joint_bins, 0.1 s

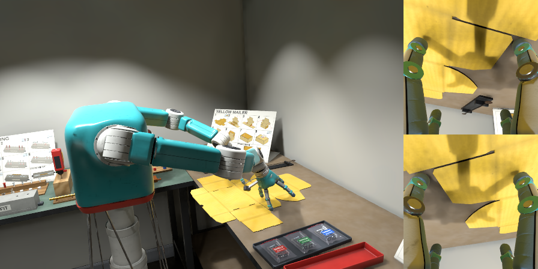R joints 71 24 -80 65 52 -58 31, 622 -91 862, 49 4 -87, 70 59 42, 126, tips 0 -71 124, 72 0 123, 0 72 123, -72 0 123. L joints 67 39 -79 82 47 -63 43, 597 194 862, 49 6 -87, -80 44 -42, 126, tips 0 71 124, 73 0 123, 0 -73 123, -73 0 123. Torso joints 491. Base. Camera 27 -1158 1461, 26 93 -26, 95 -29 -8

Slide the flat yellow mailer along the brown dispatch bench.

124 136 127 148 120 120 142 255 128 128 128 128 128 128 128 128 128 128 128 128 127 129 127 137 125 123 132 255 128 129 128 128 128 128 128 128 128 128 128 128 128 128 128 128
